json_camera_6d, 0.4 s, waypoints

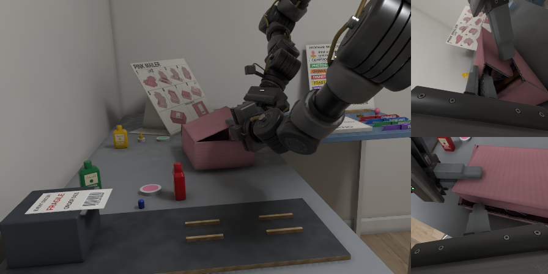R 118 -25 947, -49 85 -19, -59 -17 79, 0. L 68 -35 914, -38 -11 92, 36 90 25, 7. Base. Camera 305, -5 -97 -25
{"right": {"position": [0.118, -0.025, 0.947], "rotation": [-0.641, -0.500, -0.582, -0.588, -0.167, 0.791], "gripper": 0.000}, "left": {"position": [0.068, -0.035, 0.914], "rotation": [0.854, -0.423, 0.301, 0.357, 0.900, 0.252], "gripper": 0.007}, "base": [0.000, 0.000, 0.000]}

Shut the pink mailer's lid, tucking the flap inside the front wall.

{"right": {"position": [0.126, -0.030, 0.946], "rotation": [-0.637, -0.507, -0.581, -0.588, -0.168, 0.791], "gripper": 0.000}, "left": {"position": [0.074, -0.025, 0.917], "rotation": [0.876, -0.361, 0.320, 0.297, 0.926, 0.234], "gripper": 0.000}, "base": [0.000, 0.000, 0.000]}
